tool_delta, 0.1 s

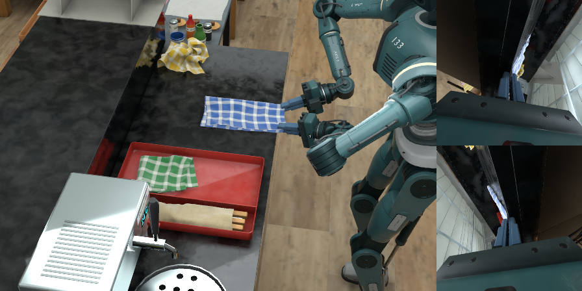R 237 1353 1691, -95 26 -17, 27 96 -4, 3. L 220 1354 1585, -85 27 45, -28 -96 4, 4. Base. Camera 1359, 1 67 74, 100 -1 0

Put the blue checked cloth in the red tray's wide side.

R500498502501500500501 L500500500501500500499 B500500500
